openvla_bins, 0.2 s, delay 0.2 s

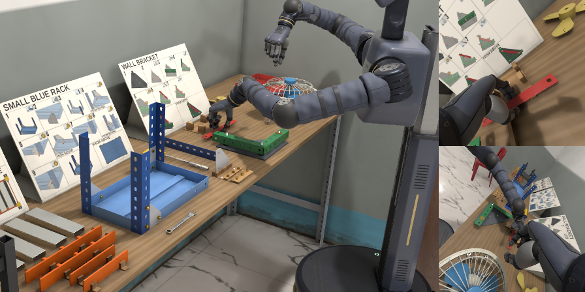R 225 -322 2274, -5 92 39, -58 29 -77, 7, tips 15 31 124, 15 63 125, 6 43 74, -10 40 66, -21 39 59. L 3 -69 2246, -8 91 41, 86 27 -44, 20, tips 15 -29 124, 23 -64 125, 6 -65 125, -10 -40 65, -21 -39 59. Base. Camera 1638, 5 -92 -39

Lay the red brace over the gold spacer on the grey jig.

128 128 128 128 128 128 19 128 128 128 128 128 128 128 128 128 128 128 128 128 128 128 128 127 128 128 128 128 0 128 126 127 128 129 128 128 130 127 128 128 127 128 127 126 128 128 128
